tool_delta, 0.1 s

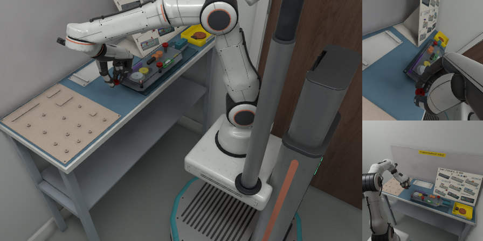R -252 774 998, 0 100 -1, 49 1 87, 14, tips 21 49 176, 34 84 178, 8 85 178, -14 59 81, -30 59 74. Base. Camera 872, 0 70 71, 100 0 0

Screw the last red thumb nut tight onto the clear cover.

R488522496499500480486t502523492i497486495m500488495r499501498l500500499 B500500500
